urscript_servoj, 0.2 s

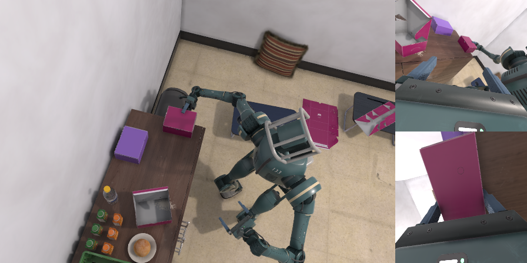R joints 141 134 -137 63 -26 86 -18, 266 -579 844, 83 55 1, 1 1 -100, 86. L joints 46 44 -21 112 -63 74 -17, 417 105 1092, 0 -95 -31, -94 -11 32, 110. Torso joints 337. Camera 847 225 2602, -31 -33 -89, -85 52 9
servoj([2.4659, 2.3424, -2.3838, 1.1067, -0.4604, 1.4995, -0.3122]) # right
rq_move(55) # right
servoj([0.8106, 0.7761, -0.3722, 1.9461, -1.0930, 1.2950, -0.2983]) # left
rq_move(0) # left
set_torso([0.337])

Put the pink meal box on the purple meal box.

servoj([2.4633, 2.3423, -2.3813, 1.1100, -0.4596, 1.4981, -0.3104]) # right
rq_move(64) # right
